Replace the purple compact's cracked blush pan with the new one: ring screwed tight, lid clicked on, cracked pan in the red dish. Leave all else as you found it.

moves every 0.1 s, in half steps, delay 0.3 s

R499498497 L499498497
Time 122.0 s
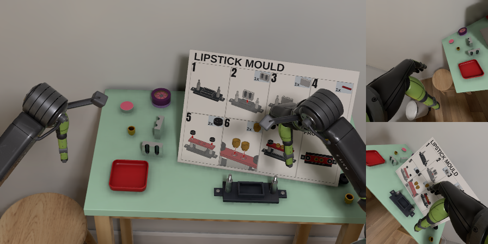C545 R558738471500600501472499596096t515488623i521606624m504606625r487607622l472604602e608741413 L436731466500600501528500404096t515512623i521394624m504394625r487393622l472396602e399723393

hold
Ri501500500r500489501l500498501
Ri502500500m501500500r500458494l502476507
Ri502500500m502500500r502437467l506446496
Rm502500500r503451448l507440468
Rl505463455
Rl501490466
Rl500500486
Rr500500495l500501494
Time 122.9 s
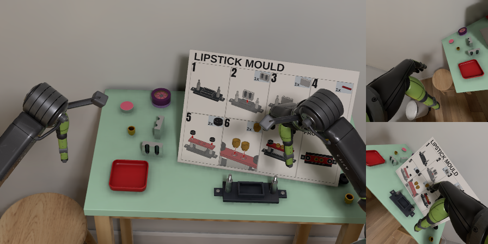C545 R558738471500600501472499596096t515488623i523605624m506606625r489542589l477548596e608741413 L436731466500600500528500404096t515512623i521394624m504394625r487393622l472396602e399723393

hold
Rr500500498 Li501500500r500511501l500502501
Rr500500499 Li502500500m501500500r500542494l502524507
Li502500500m502500500r502563467l506554496
Lr503549448l507560468
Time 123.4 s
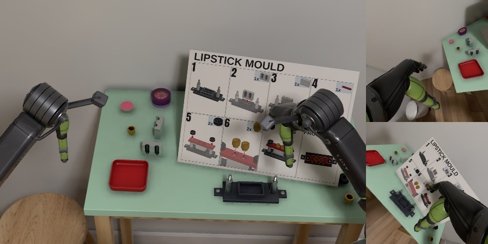C545 R558738471500600501472499596096t515488623i523606624m506606625r490540567l479539560e608741413 L436731466500600500528500404096t515512623i521394624m504394625r487393622l472396602e399723393

Lr502522458l505537455
Ll501510466
Lr500500496l500500486
Lr500500498l500498495
R497492496 L497494496r500500498l500499497
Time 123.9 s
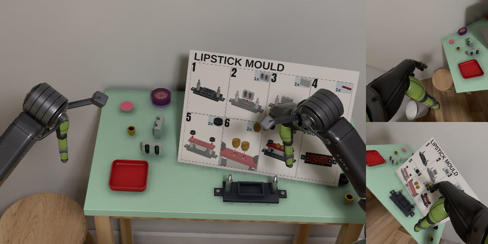C545 R558738471500600501472499596096t515488623i523606624m506606625r490540566l479539560e608741413 L436731466500600500528500404096t515512623i523394624m506394625r490460574l479462576e399723393

R497480496e500482500 L497482496r500500498l501500498e500484500
R499464497e500466500 L499464497r500500498e500466500
R499450497e499456502 L499450497r500500498e502454501
R499444497e496452503 L499446497e504452500
R498448499e496454503 L499448497r500499499e504454500
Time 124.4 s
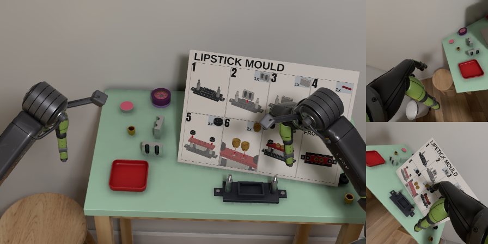C545 R558737471500600501472499596096t515488623i523606624m506606625r490540566l479539560e608740413 L436729466500600500528500404096t515512623i523394624m506394625r490461569l479461560e399722393

R499456497e500458500 L499456497r500499499e502458501
R497458496e501460498 L499458497e500460500
R497456496e500460500 L497458496e500460500
R497456496e500460500 L497458496e500460500
R499466497e504464497 L497468496e496466500
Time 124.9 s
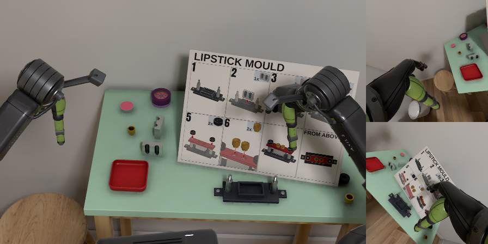C545 R558724471500600501472499596096t515488623i523606624m506606625r490540566l479539560e607727413 L436716466500600500528500404096t515512623i523394624m506394625r490460567l479461560e400709393

R499482497e507478495 L499482497e495478502
hold
hold
hold
hold
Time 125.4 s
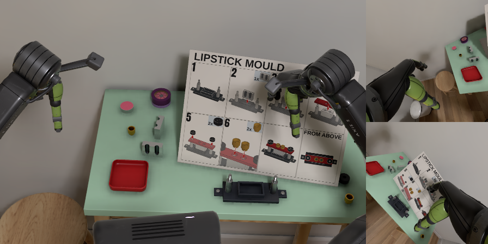C545 R558715471500600501472499596096t515488623i523606624m506606625r490540566l479539560e608718413 L436707466500600501528500404096t515512623i523394624m506394625r490460566l479461560e399700393

hold
B501501496
B505505487
B509509476
B513513465
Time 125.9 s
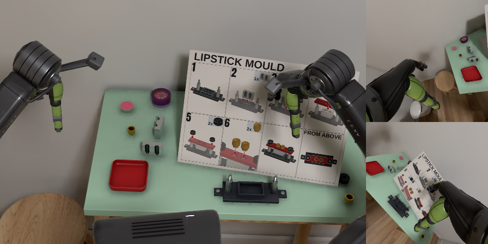C545 R558715471500600501472499596096t515488623i523606624m506606625r490540566l479539560e608718413 L436707466500600500528500404096t515512623i523394624m506394625r490460566l479461560e399700393

B517517455
B521520445
B525522437
B527524431
B529526426
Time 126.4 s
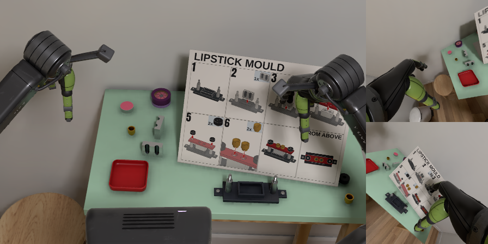C545 R564715468500600501483499598096t515488623i523606624m506606625r490540566l479539560e608718405 L442707475500600501518500402096t515512623i523394624m506394625r490460566l479461560e398700407

B529527424
L496498498 B530527423
B530527423
B529526425
B527525429
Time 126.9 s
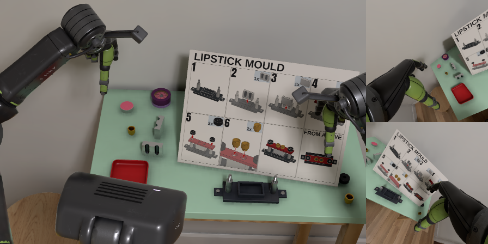C545 R579715457500600501509499600096t515488623i523606624m506606625r490540566l479539560e605718385 L463707496500600500491500400096t515512623i523394624m506394625r490460566l479461560e403700442

B525523435
B523521442
B519517451
B515514460
B510510471
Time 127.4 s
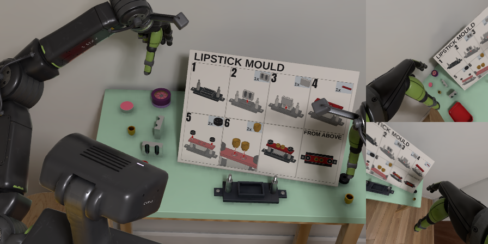C545 R590715442500600501536499593096t515488623i523606624m506606625r490540566l479539560e595718365 L490707512500600500464500407096t515512623i523394624m506394625r490460566l479461560e417700476

B506507482
hold
hold
hold
hold
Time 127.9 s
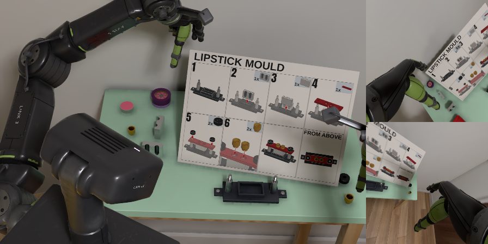C545 R595715434500600501548499588096t515488623i523606624m506606625r490540566l479539560e589718357 L505707516500600500452500412096t515512623i523394624m506394625r490460566l479461560e427699490

hold
hold
hold
hold
R493498501499500502500t500501500i500499500m500499500 L495500502t500499500i500501500m500501500
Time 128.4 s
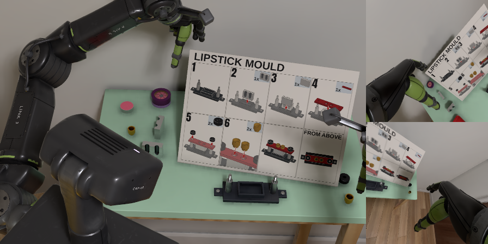C545 R595715433500600501548499588096t515488623i523606624m506606625r490540566l479539560e589718357 L505707516501600500452500412096t515512623i523394624m506394625r490460566l479461560e427700490

R476508513496506516500t500512501i500485501m500488500 L481518515502502501500t500488501i500515501m500512500
R455520527495512533500 L463536533503506504500
R438528538492516552500t500512501i501493500m500488500 L439546550503510504500t500486501i501512500m500512500
R434532543490520569500t500504500i501498500m500495500 L421548559504512504500t500496500m500505500
R436534539488524577500t500504500i500497500m500499500 L418552562505516507500t500495500i500502500m500505500
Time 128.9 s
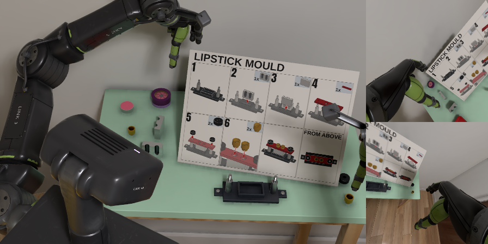C545 R591717435492600499551505586087t515495624i523596626m506599625r490540566l479539560e589717358 L502710518500600501451501413088t515505624i523404626m506401625r490460566l479461560e426701491

R442534536487524579500t500514500i499491500m500495499r500501498l500500498 L424556563507518508500t500496500i500503500m500502500l500500499
R446534531490524578500t500506500i500498500m500497500r500501499l500500499 L439566563507518508500t500487500i499506500m500506499r500500497l500499498
R447534529490526578500t500497500i500503500m500499500r500500501e505534494 L456578565506518510500t500499500i500499500m501501500r500500499l500499500
R447536529487526579500r500500501l501500501e504536487 L480590562506520510500t500503500i500497500l500500501
R445536530487524579500i500502500 L504596555507518508500r500500501
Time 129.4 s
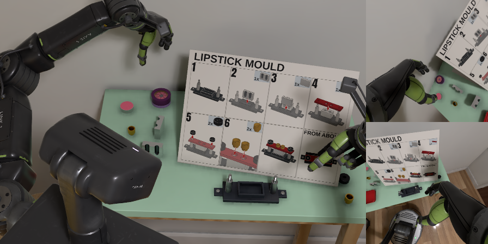C545 R572725447432573498549548573063t515509625i523586625m506590625r490540565l478539559e590721366 L483725536494600507439502420067t515494624i524413625m506410625r490460566l479461559e407712496

R443538529487524579500 L525600548508516506500i500499500
R439538528489526580500 L535600542508516506500
R435538528490526578500 L539594533506514505500
R429540529488524577500 L537586525506510505500
R423540533490522573500 L524572519504508504500
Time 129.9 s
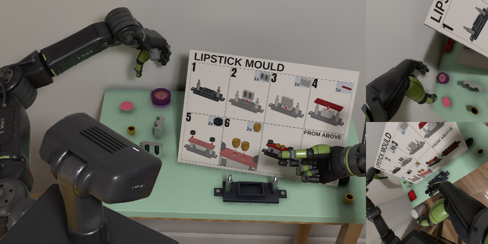C545 R556733456401508513514581557072t515503625i524590625m506590625r490540566l479539559e592732363 L483751552488598514427501432068t515494625i524412625m507411625r490460566l479461560e404725498

R422540535491522567500e497542505 L512552513504506502500
R429534529492518552500 L502526505
R444526523495512533500
R466514510496506516500
hold
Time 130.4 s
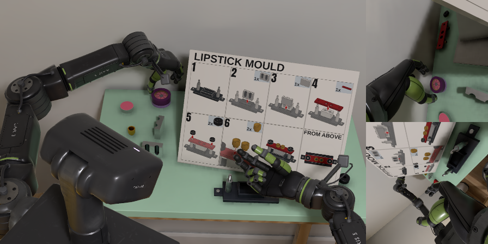C545 R538741466422447535468580551072t515503625i524590625m506590625r490540566l479539560e591744360 L490771558485597519421500438068t515495625i524411625m507411625r490460566l479461560e411734500

hold
R498498499
hold
L498498499
R496496498
R495494497 L496496498
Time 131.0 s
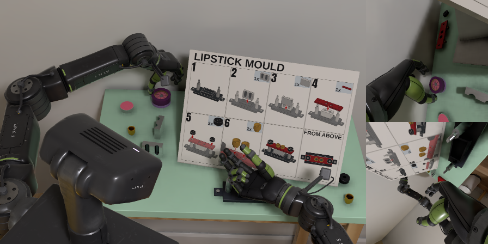C545 R533744468430440539462577550072t515503625i524590625m506590625r490540566l479539560e590749362 L490771558485597519421500438068t515495625i524411625m507411625r490460566l479461560e411735500

hold
hold
hold
L498520504
L498544508
L497550510
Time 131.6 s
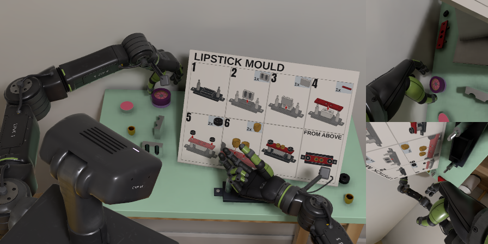C545 R533743468430440539462577550072t515503625i524590625m506590625r490540566l479539560e590749362 L489771558485597519421500438068t515495625i524411625m507411625r490460566l479461560e411735500

L497542510
L496530504
L496518500
L496508500500500500500
L497506501
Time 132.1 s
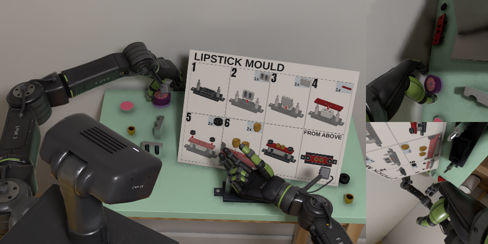C545 R533743469430440539462577550072t515503625i524590625m506590625r490540566l479539560e590749362 L489780560485597519421500438068t515495625i524411625m507411625r490460566l479461560e411739500

hold
hold
Lt500495500i500506500m500506500
Lt500489500i500512500m500512500
Lt500489500i500512500m500512500
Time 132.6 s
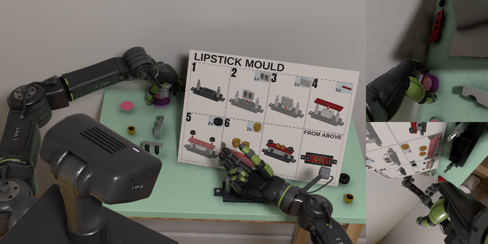C545 R533743468430440539462577550072t515503625i524590625m506590625r490540566l479539560e590749362 L489784561485597519421500438068t515495625i524411625m507411625r490460566l479461560e411740499

Lt500501500i500512500m500512500
Lt500492499i500502500m499503499r500500499l500500499
Lt501478497i499505499m499506498r500500497l501500497
Lt502466493i499507498m499508496
Lt502471494i499511498m500512496r500500497l501499497
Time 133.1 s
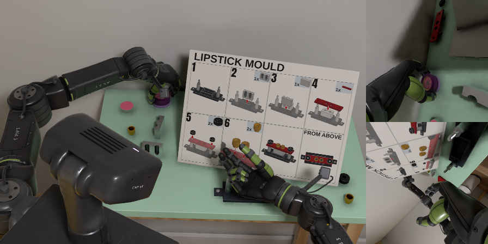C545 R533743468430440539462577550072t515503625i524590625m506590625r490540566l479539560e590749362 L489784561485597519421500438053t515490625i524423626m507422626r490460566l479461560e411740499

Lt502470494i498517498m500517496r500500497l501500497
Lt502472494i498518497m500518496l500500498
Li498517497r500500497l500500498
hold
L499490497t502470494m500516496r500499497l500499498
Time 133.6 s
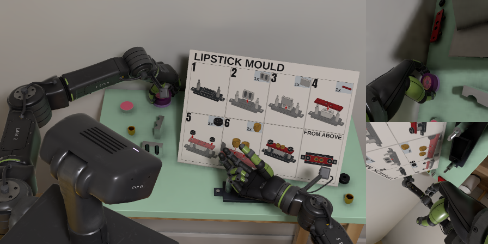C545 R533743468430440539462577550072t515503625i524590625m506590625r490540566l479539560e590749362 L489784561485597519421500438051t515486624i524421625m506420625r490460562l479460556e411740499

L502468492499500497500
L498442481496496491500
L485416463488490483500i499515497r500499499l500499498
L476402445483484476500
L476402428479482470500
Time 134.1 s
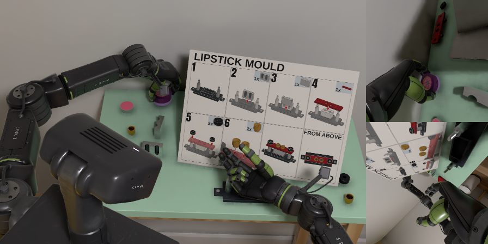C545 R533743469430440539462577550072t515503625i524590625m506590625r490540566l479539560e590749362 L489780560486597518422501438051t515487624i524422625m506421625r490460558l479460553e411739499

L483410413477480470500t502469493r499499499
L496416402476480472500
L512424396477482475500
L524432394477484475500
L534440392476484477500
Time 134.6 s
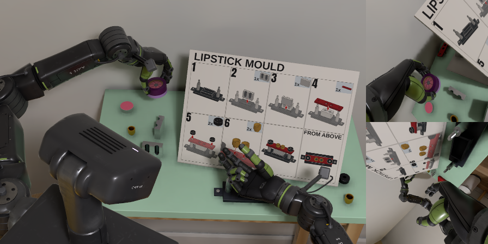C545 R532743468430440539462577550072t515503625i524590625m506590625r490540566l479539560e590749362 L485756541509600501433507426050t515487624i525423625m506421625r490458556l478459551e397733497

L541446391477486479500
L549452393478486482500
L556456394478488482500
L562464395478488482500
L565470396478488482500
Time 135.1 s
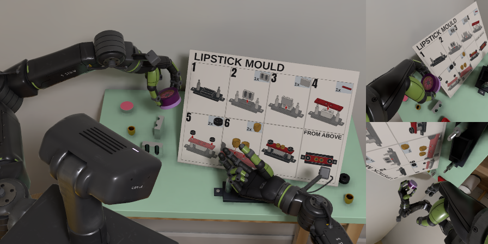C545 R533743468430440539462577550072t515503625i524590625m506590625r490540566l479539560e590749362 L495739512531594484446504416050t515487624i525423625m506421625r490458556l478459551e395728497

L568476400479490485500
L568486409480490486500
L563500424482492487500
L546516449487494491500
L528522471491498496500e525504499
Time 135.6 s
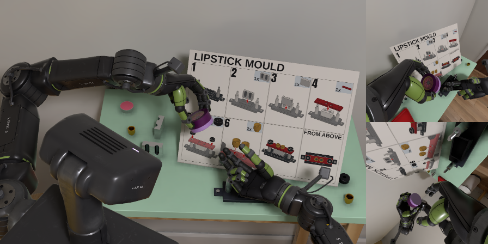C545 R533743468430440539462577550072t515503625i524590625m506590625r490540566l479539560e590749362 L513731484547583471455494411050t515487624i525423625m506421625r490458556l478459551e411723499

L510512489e509502500
L499500497t504469493i497515497r500499500
L496496498501500498500
hold
hold
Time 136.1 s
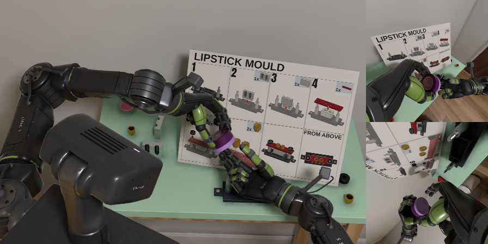C545 R533743468430440539462577550072t515503625i524590625m506590625r490540566l479539560e590749362 L523735474553578465458488410050t515487624i525423625m506421625r490458556l478459551e422723499

R485492504497502496500t500502500i500499500m500499500 L493502501496498489500
R472484506494504495500t500509500i500495500m500495500r500500498l500500499 L490504502492496480500
R471482508t500505500i500498500m500497500r500500499l499500500 L487504503491494478500
R479486507498502499500t500499500m500501500r500500501l500500501 L491502500494496481500t501470493
R488490505i500502500m500502500r500500501l500500501 L496500498496498489500
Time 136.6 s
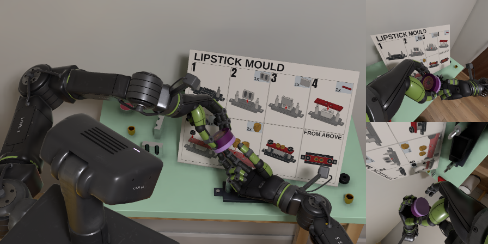C545 R531743469430442540463579550070t515504625i524590625m506589625r490540566l479539559e590748362 L523735474557574465458489410050t516487624i524422625m506421625r490457556l478459551e421725499

R492494503 L498498499
hold
hold
Rt500505500i500494500m500494500
Rt500511500i500488500m500488500
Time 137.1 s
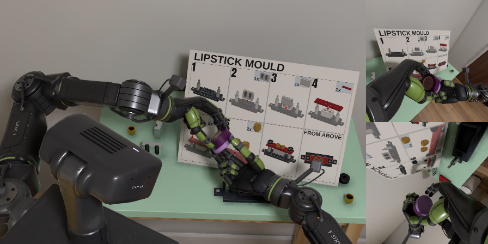C545 R527740471430443542464580549068t515506625i524589625m506588625r490540566l479539560e591746365 L522735474566566463460490409050t515487624i524422625m506421625r490457556l478459551e416730500

Rt500511500i500488500m500488500
Rt500510500i500488500m500488500
Rt500507499i500497499m500497499l500500499
R498496499t502526495i499490498m500490497r500500497l501500498
Rt504542488i498482496m500483494l501500497
Rt504544486i498478496m500479493r500500497
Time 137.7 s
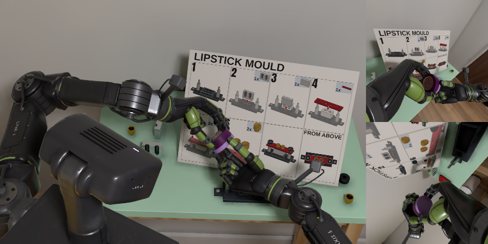C545 R527740471430443542465580549052t515511625i524579626m506579626r490540566l479539560e591746365 L522735474566566463460490409050t515487624i524422625m506421625r490457556l478459551e416730500

Rt504545484i497475494m499476492r500500497l501500497
Rm499475492r500500497
Rr500500497l500500498
Rr500500497l500500498
hold
